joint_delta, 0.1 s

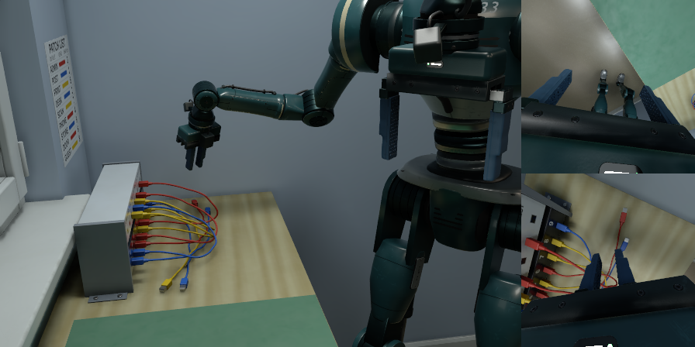R joints -29 37 51 100 29 -93 59, 184 -665 161, -2 -34 -94, -100 6 0, 23. L joints 106 34 -93 81 102 -98 47, 523 181 427, 0 0 -100, 0 -100 0, 110. Torso joints 483. Base. Camera 1074 430 615, -68 -65 -33, -68 73 -4

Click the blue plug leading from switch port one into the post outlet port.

R518476494476458498566500 B500500500
